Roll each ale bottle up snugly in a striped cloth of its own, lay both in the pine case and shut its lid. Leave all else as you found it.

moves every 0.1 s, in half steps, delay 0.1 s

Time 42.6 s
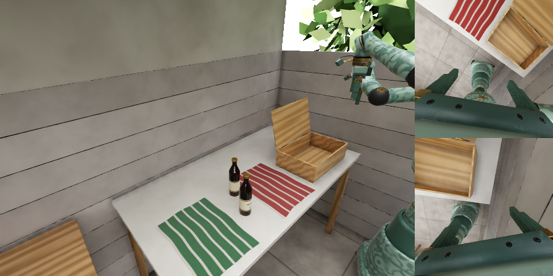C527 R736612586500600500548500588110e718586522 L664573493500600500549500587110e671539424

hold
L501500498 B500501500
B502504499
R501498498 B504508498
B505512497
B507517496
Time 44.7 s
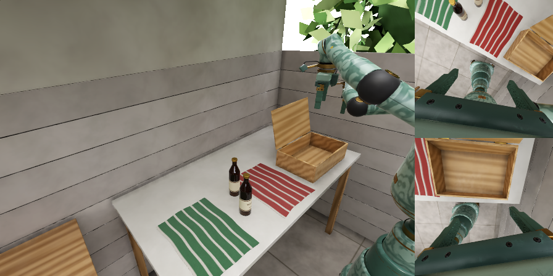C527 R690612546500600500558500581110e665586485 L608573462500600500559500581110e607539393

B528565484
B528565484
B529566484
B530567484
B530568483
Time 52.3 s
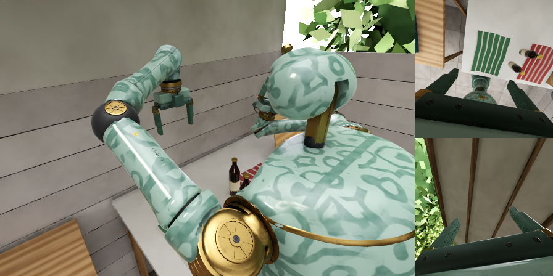C527 R573546457524405481403478486110e631585451 L470573419500600500578500562110e450540352

R478524379573610528500e517478492
R467542398573600545500e509482497
R467558417577590557500e503482499
R464568435579580565500e503484499
R464576454580570571500e507484497
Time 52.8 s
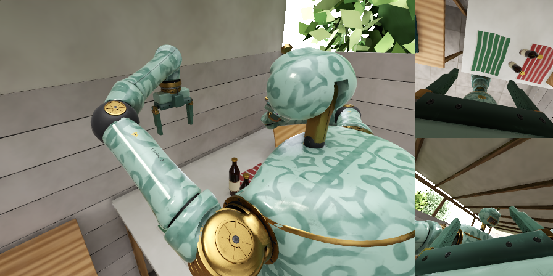C527 R568555432503438422427445541110e634581450 L469573419500600500578500562110e450539352

R462580474579558573500e507482497
R463582494581548574500e508482496
R465578513580536571500
R469574528579528568500
R473566537578520563500e508490496
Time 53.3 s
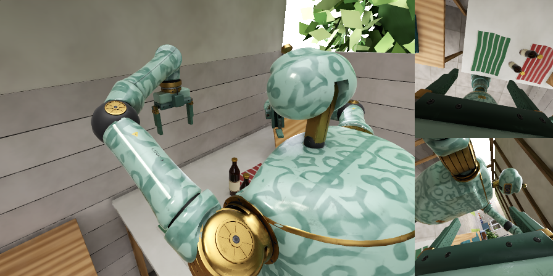C527 R558578428476503403504400496110e636577449 L470573419500600500578500562110e450539352

R476558546575512558500e508486496
R479552553573506552500e505488496
R481544557570502547500e504490498
R484536559564498541500
R490528558560496536500
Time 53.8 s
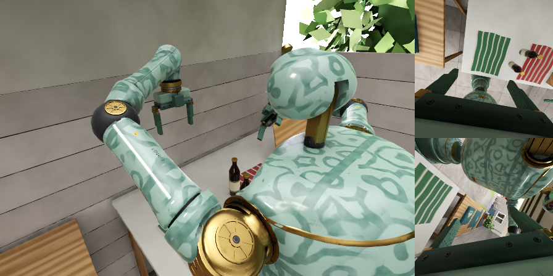C527 R552592442457546422545436438110e637575448 L470573419500600500578500562110e450539352

R492522558558494529500
R493516553551494525500
R495512547544492520500
R496508541538492516500
R498506535531494511500
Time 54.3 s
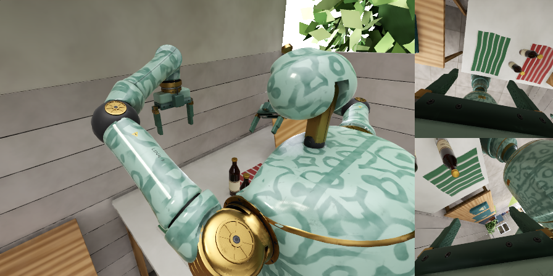C527 R550597456448565445560482422110e638574447 L470573419500600500578500562110e450539352

R499504526523496508500
R501502520517498507500
R501500513512498503500
hold
hold
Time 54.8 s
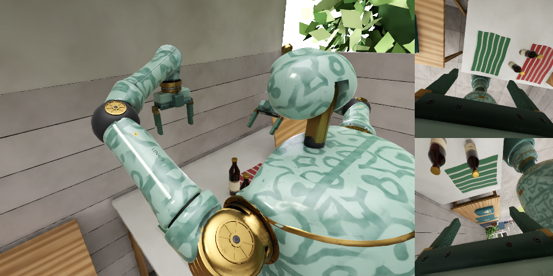C527 R550597462445571455563500423110e639574447 L470573419500600500578500562110e450539352

hold
hold
hold
R499498497
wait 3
R501504498 L500504500e497514505
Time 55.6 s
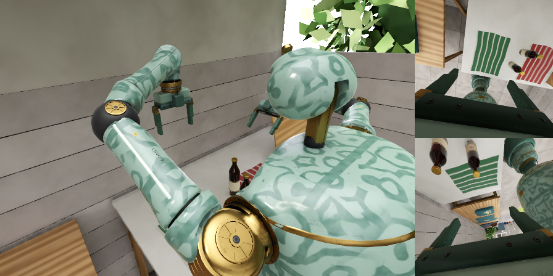C527 R550597462445571455563500422110e639574447 L470573419500600500578500562110e450539352

R501514498e502518501 L497516501e495522504
R500528500e501536503 L497530501e493532503
R500540500e499552504 L497540501e493536500
R500552500e499560504 L498556503e492542502
R500556500e499560504 L494566508498500499500e489550505
